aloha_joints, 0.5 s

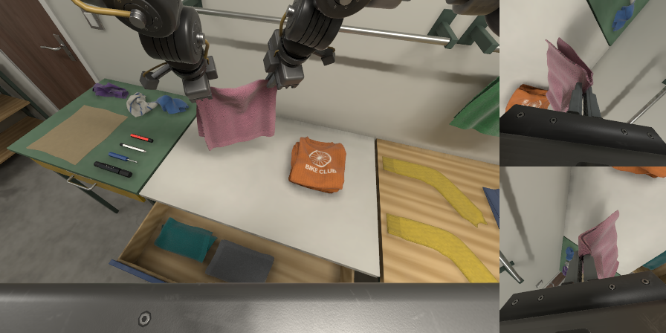R joints 115 18 -98 101 -68 -7 68, 616 -57 1260, 52 23 -82, -80 -20 -56, 5. L joints 129 15 -114 114 -67 -6 110, 574 115 1260, 58 0 -82, 80 21 57, 5. Torso joints 868. Base. Head 0 54. Camera 123 1 1553, 58 0 -81, 0 -100 0
[2.254, 0.255, -1.995, 1.996, -1.171, -0.105, 1.914, 0.04, 2.004, 0.317, -1.712, 1.756, -1.180, -0.118, 1.192, 0.05, 0.868, 0.000, 0.000, 0.000, -0.001, 0.950]

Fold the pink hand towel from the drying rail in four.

[2.254, 0.258, -1.995, 2.000, -1.171, -0.107, 1.918, 0.00, 2.004, 0.315, -1.712, 1.756, -1.180, -0.118, 1.192, 0.02, 0.868, 0.000, 0.000, 0.000, 0.000, 0.950]
